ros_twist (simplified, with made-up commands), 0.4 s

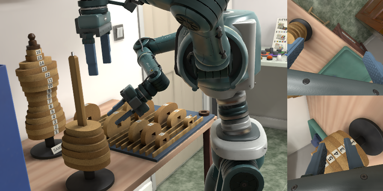R 397 -26 189, 79 27 -56, -56 -7 -83, 33. L 316 327 468, 0 0 -100, 0 100 0, 110. Base. Camera 64 1143 654, 18 -94 -31, -98 -16 -8

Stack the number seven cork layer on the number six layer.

right_twist: {linear: {x: -0.028, y: -0.040, z: -0.013}, angular: {x: -0.16, y: 0.59, z: -0.39}}
right_gripper: {position: 0.033}
left_twist: {linear: {x: 0.000, y: 0.000, z: 0.000}, angular: {x: 0.00, y: 0.00, z: 0.00}}
left_gripper: {position: 0.110}
cmd_vel: {linear: {x: 0.000, y: 0.000}, angular: {z: 0.000}}
